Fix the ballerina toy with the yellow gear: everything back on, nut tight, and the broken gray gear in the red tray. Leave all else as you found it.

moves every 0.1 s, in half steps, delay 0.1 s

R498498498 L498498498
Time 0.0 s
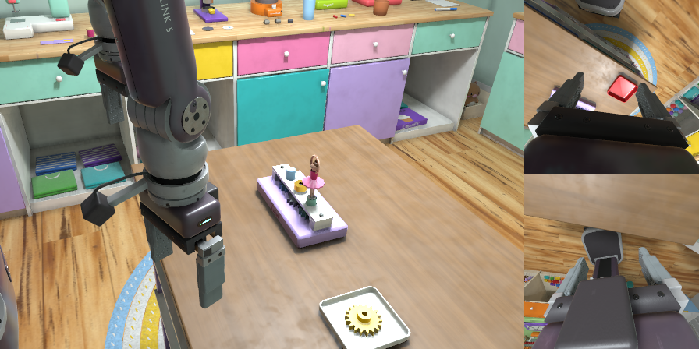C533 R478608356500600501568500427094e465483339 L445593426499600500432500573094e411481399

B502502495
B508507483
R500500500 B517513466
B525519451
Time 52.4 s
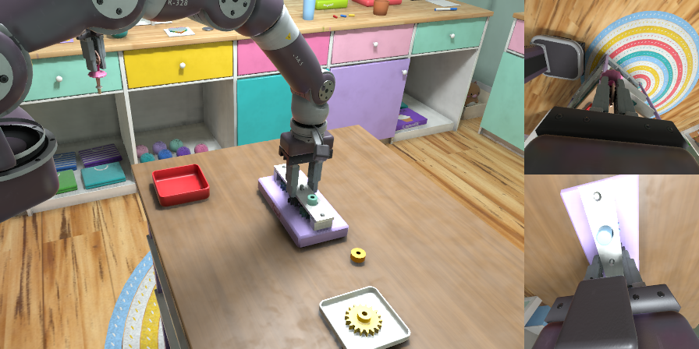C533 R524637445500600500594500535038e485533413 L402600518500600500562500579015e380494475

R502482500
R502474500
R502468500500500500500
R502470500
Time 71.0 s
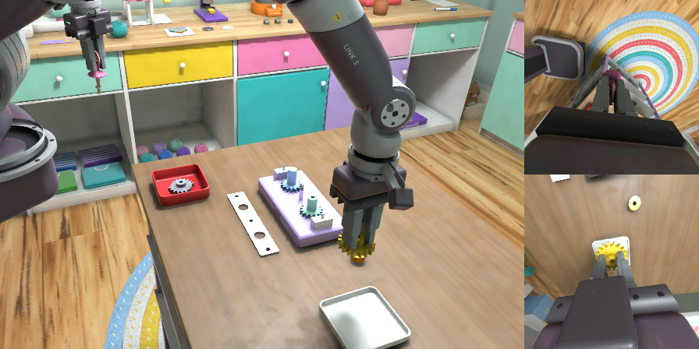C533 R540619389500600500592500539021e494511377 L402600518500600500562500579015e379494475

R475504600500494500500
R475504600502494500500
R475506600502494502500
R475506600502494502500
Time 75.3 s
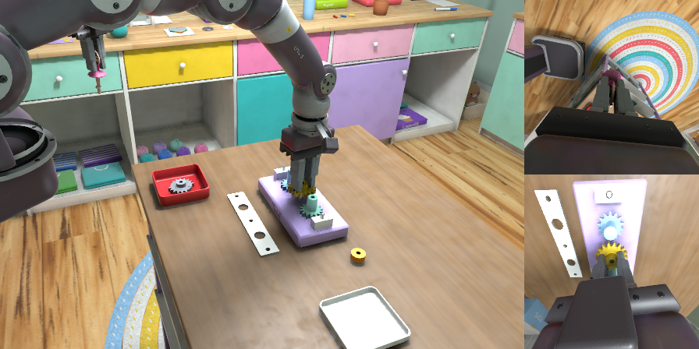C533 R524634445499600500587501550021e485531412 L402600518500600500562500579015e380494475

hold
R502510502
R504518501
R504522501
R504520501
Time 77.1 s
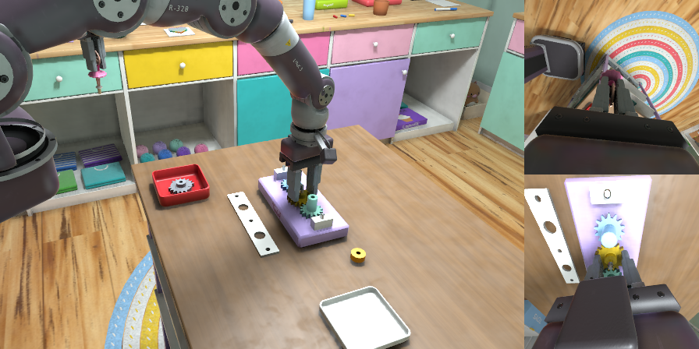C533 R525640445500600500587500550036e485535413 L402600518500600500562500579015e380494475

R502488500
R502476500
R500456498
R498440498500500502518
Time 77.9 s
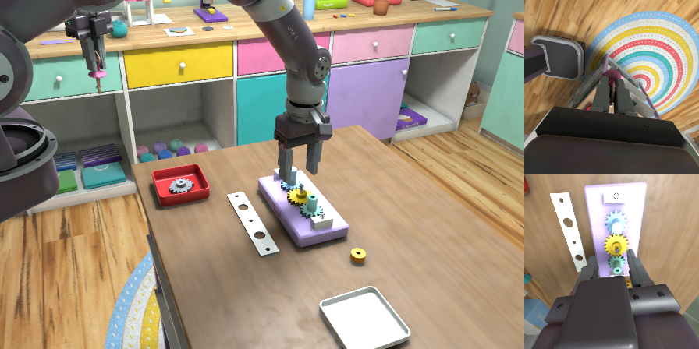C533 R520626444501600500588499548054e482520411 L402600518500600500562500579015e380494475

R417510466498514502500
R423520469498514502500
R445540477498510502500
R467558486500506502500
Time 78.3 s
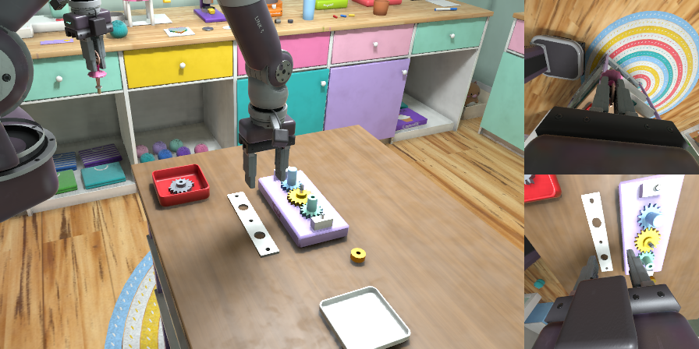C533 R503627437501600500592499538054e475511411 L402600518500600500562500579015e380494475

R487552494
R498534498
R502518500
hold
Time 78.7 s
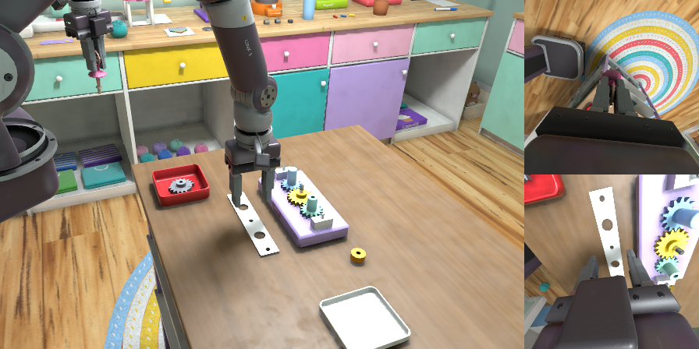C533 R498637436500600500593500536054e475518412 L402600518500600500562500579015e380494475

hold
hold
hold
R502514500
R504530499498500500500
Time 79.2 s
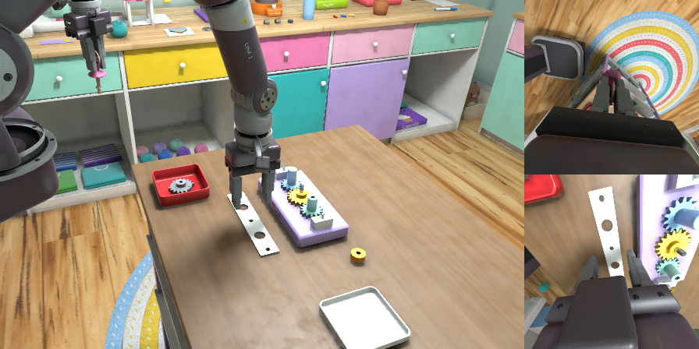C533 R498638436500600500593500536054e476518413 L402600518500600500562500579015e380494475

R504542499
R504548501
R502544500
R502532500
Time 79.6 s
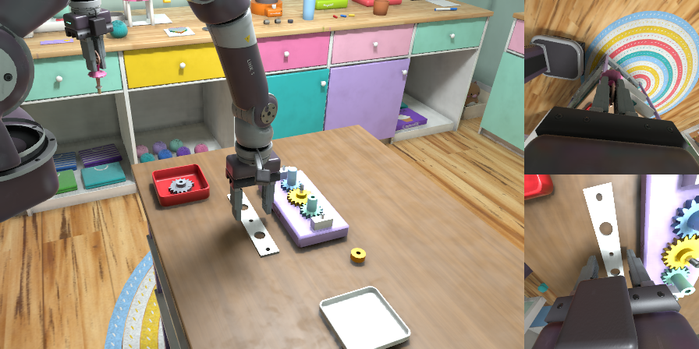C533 R499646436500600499593501536054e477526414 L402600518500600500562500579015e380494475

R502518500
hold
hold
R502500500500500500460
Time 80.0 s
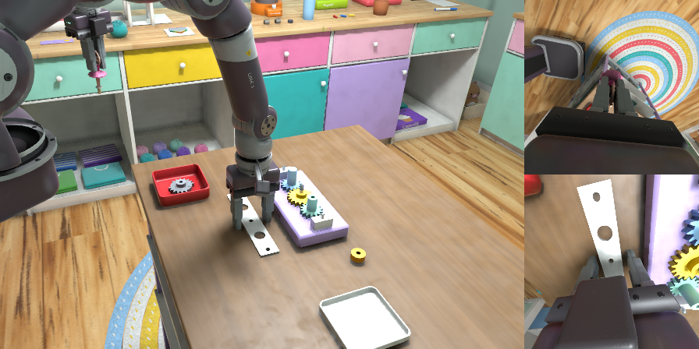C533 R499650436500600500593500536054e478530415 L402600518500600500562500579015e380494475

R502502500500500500460
R502502500500500500460
R502502500500500500490
R502500500500500500490
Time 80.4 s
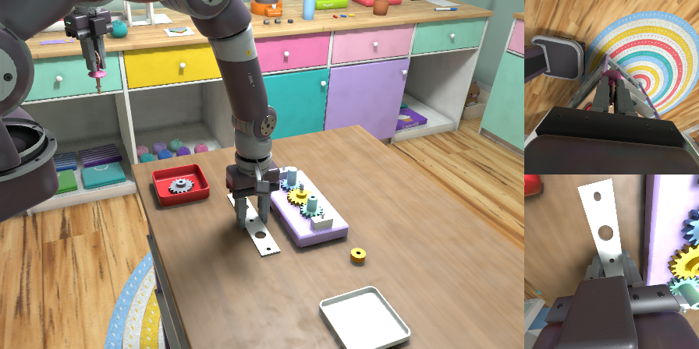C533 R499650435500600500593500536038e478530415 L402600518500600500562500579015e380494475

R502500500500500500490
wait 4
R502490500
R502474500
R502448500
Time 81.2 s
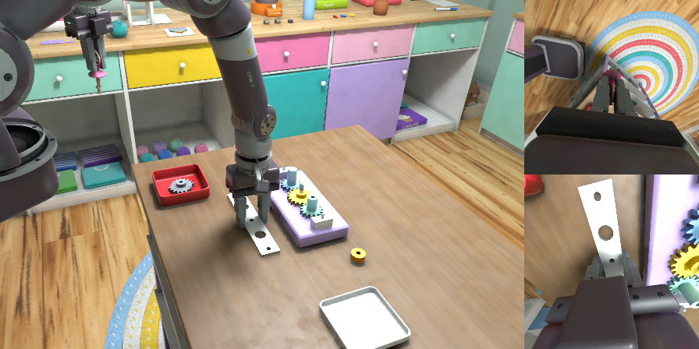C533 R499649435500600500593500536038e477529414 L402600518500600500562500579015e380494475

R502428500
R506416501
R515416505
R539434515
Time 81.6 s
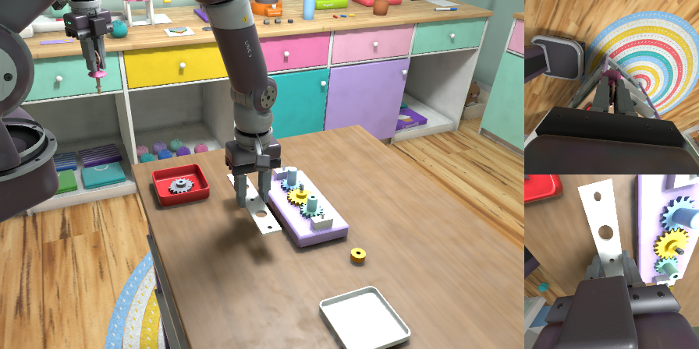C533 R499634436501600500593499536038e475516412 L402600518500600500562500579015e380494475

R563458523
R581480532
R587498535
R581508530
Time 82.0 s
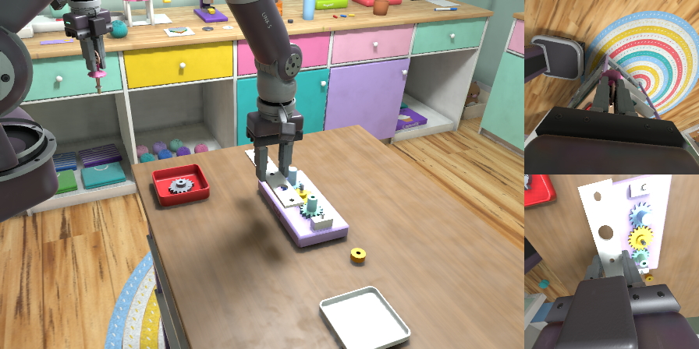C533 R511624440500600499593501536038e478513410 L402600518500600500562500579015e380494475

R563514523
R539522515
R517526507
R506518501
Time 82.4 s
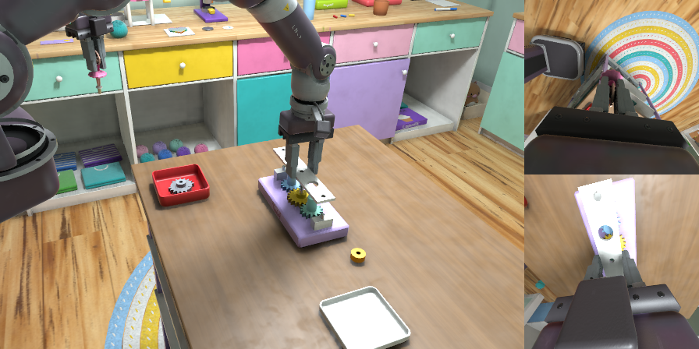C533 R524627445500600499593501536038e484524412 L402600518500600500562500579015e379494475

hold
hold
hold
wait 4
R502508502
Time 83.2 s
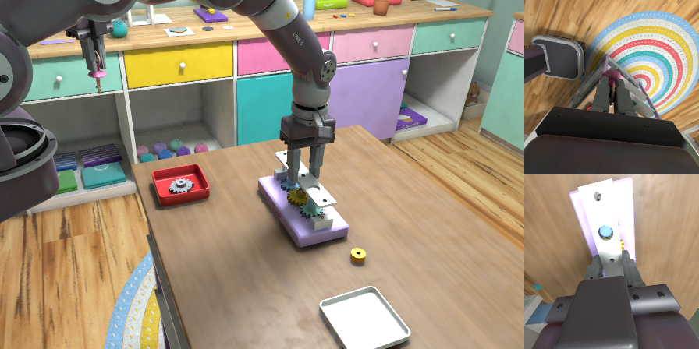C533 R524629445500600500593500536038e484526412 L402600518500600500562500579015e379494475

R502514502
R502516500
R502518500502502500500
R502518500
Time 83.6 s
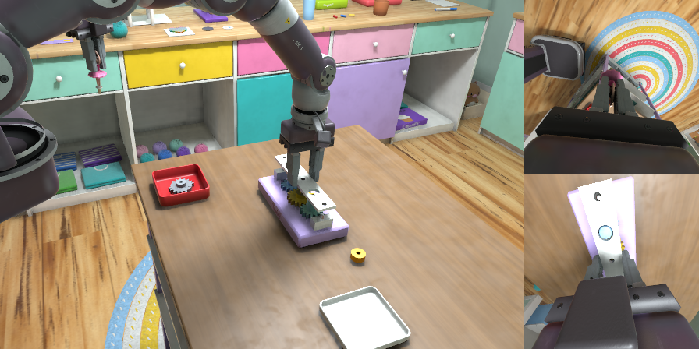C533 R524631446500600500593500535038e484528412 L402600518500600500562500579015e379494475

R502514500
R502508500
hold
hold
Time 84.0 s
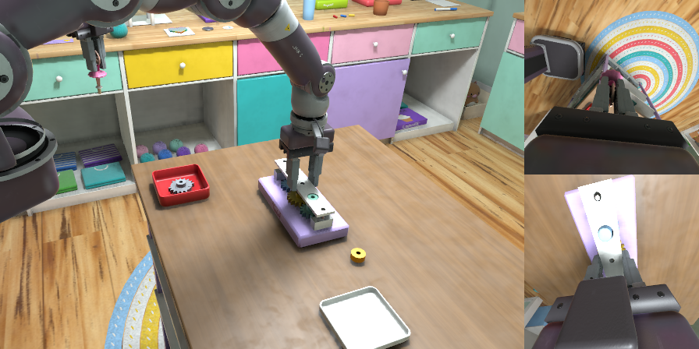C533 R524634446500600500594500535038e485530412 L402600518500600500562500579015e380494475

hold
R502508500
R502516500
R502518502
R504516501
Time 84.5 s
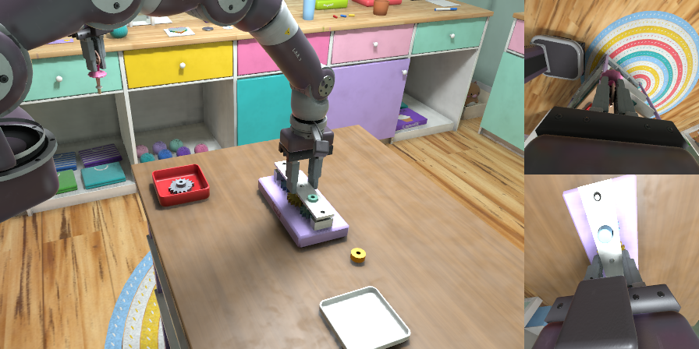C533 R524636445500600500594500535038e485531412 L402600518500600500562500579015e379494475

R504510501
R502504500500500500500
hold
hold
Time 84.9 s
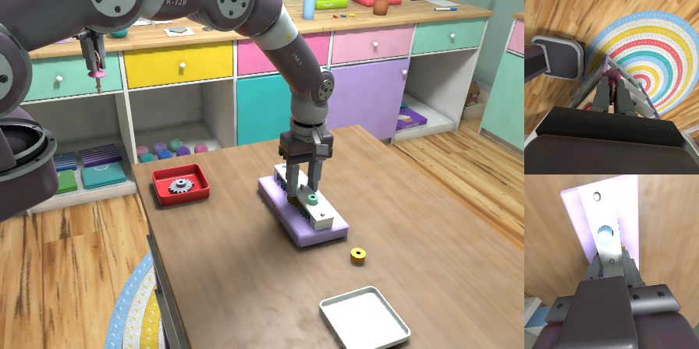C533 R524637445500600500594500535038e485533413 L402600518500600500562500579015e379494475

hold
R502502502500500500517
hold
R502502500
hold
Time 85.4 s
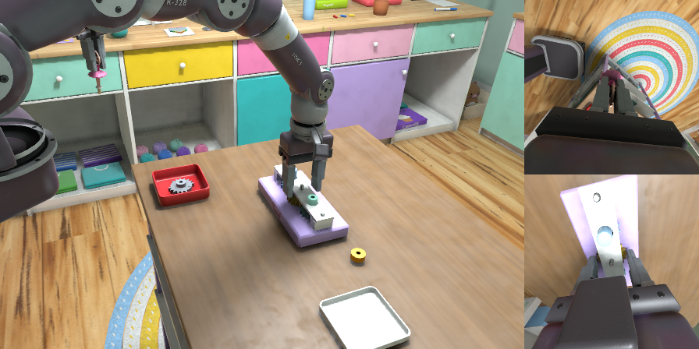C533 R524637446500600500594500535055e485533413 L402600518500600500562500579015e380494475

R502500500
R502488500
R502474500
R504456497
R508446490500496502492
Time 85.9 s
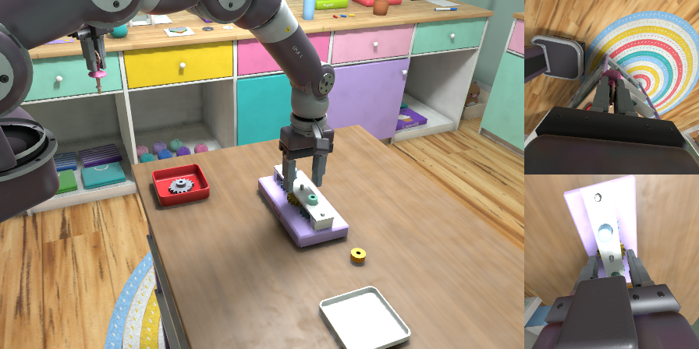C533 R524633446501600500594499535055e485530413 L402600518500600500562500579015e380494475

R521458472500486502500
R534480449500476500500
R547494431500468500500
R555500419500462502500
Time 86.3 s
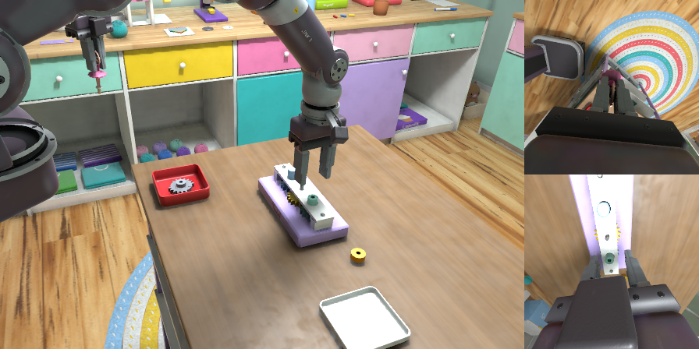C533 R530625438500600501588499547047e486523408 L402600518500600500562500579015e380494475

R558500417500458500500
R558502417500458500500
R555510421498458500500
R550520428498456500500
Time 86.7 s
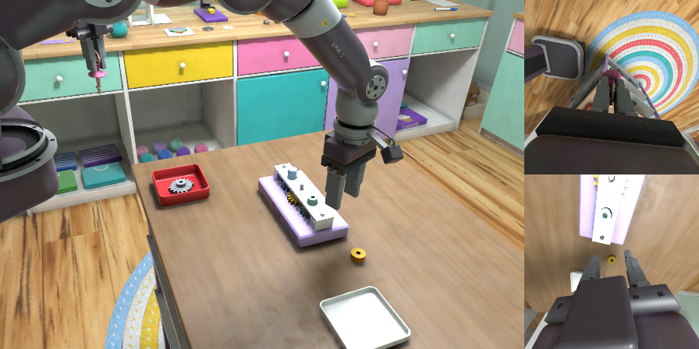C533 R542625419499600501569500572047e493523397 L402600518500600500562500579015e379494475

R540540448500456498500
R525558469500458498500
R512552488500468498500
R506536497500482500500
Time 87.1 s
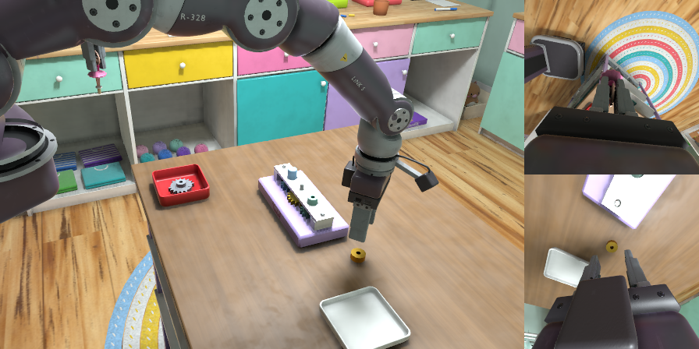C533 R548634409499600500543500590047e498532391 L402600518500600500562500579015e379494475

R502520502500492500500
hold
hold
hold
R502502500
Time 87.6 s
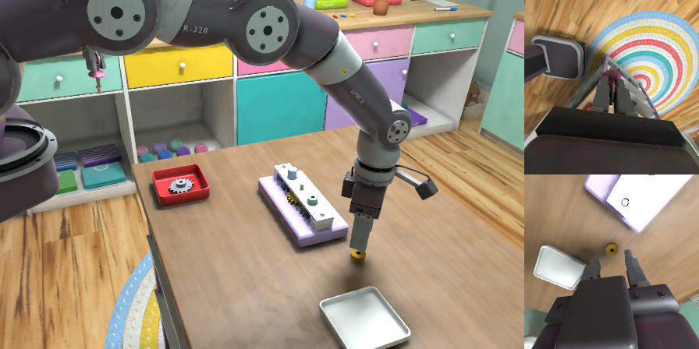C533 R548638409500600500537500593047e498536391 L402600518500600500562500579015e379494475

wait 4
R502504500
hold
hold
hold
R502512502500500500495
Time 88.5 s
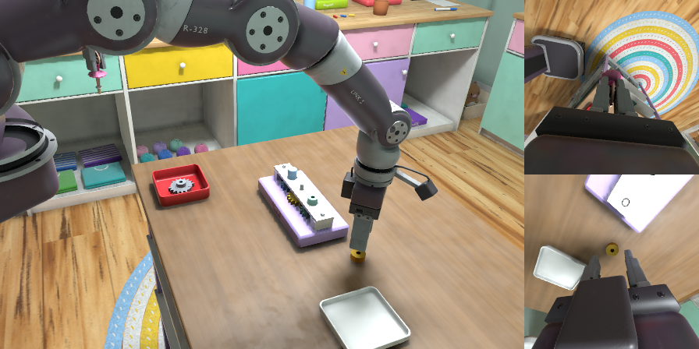C533 R548638409500600500538500593047e498536391 L402600518500600500562500579015e379494475

R502526502
R504540501
R504550499
R504544499
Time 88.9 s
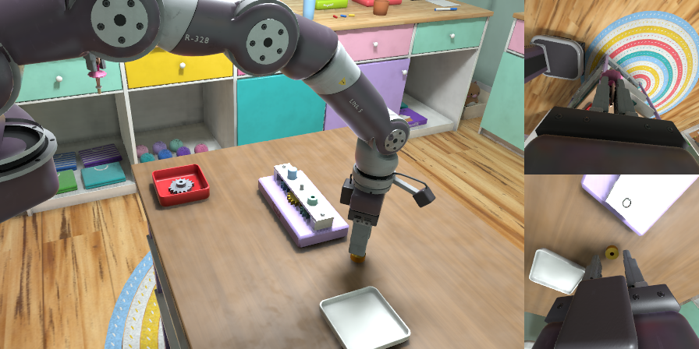C533 R548643409500600500538500593042e499541391 L402600518500600500562500579015e379494475

R502530502
R502516502
hold
hold
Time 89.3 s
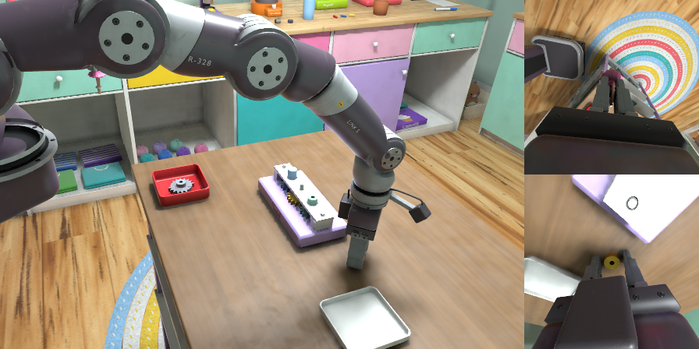C533 R548649409500600500538500593042e499548391 L402600518500600500562500579015e379494475

R502502500500500500460
hold
hold
hold
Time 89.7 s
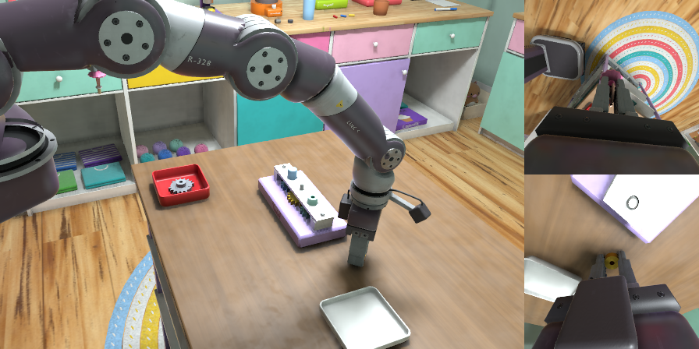C533 R548650409500600500538500593025e499548391 L402600518500600500562500579015e379494475

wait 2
R504488499500498500500
R502470500500496500500
R502444500500488500500
R500424502500478502500
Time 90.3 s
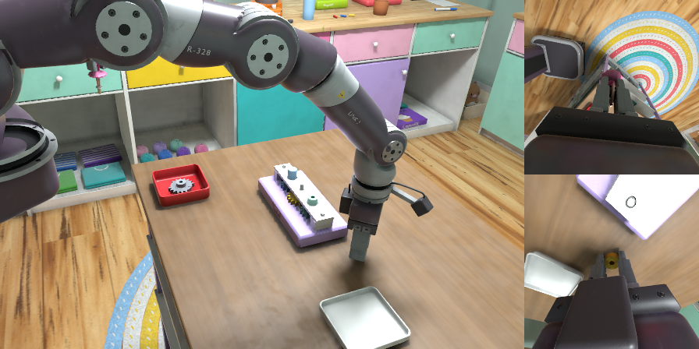C533 R548645409500600500535500594025e499544391 L402600518500600500562500579015e379494475

R495414509500468502500
R485416521500464502500
R471438544498460502500
R457466567498458502500
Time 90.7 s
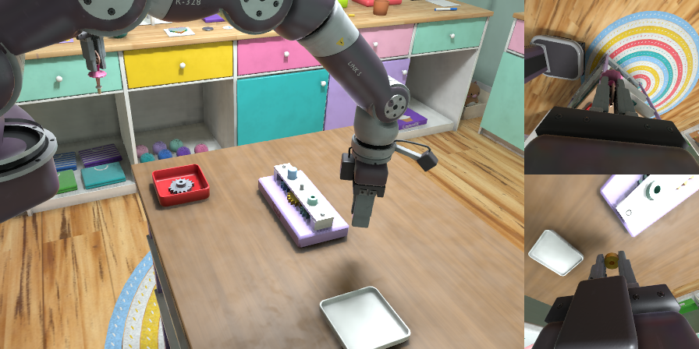C533 R546627413501600500512499599025e496527392 L402600518500600500562500579015e379494475

R449488580500458502500
R448498584500460502500
R446502587500460502500
R446504585502462500500
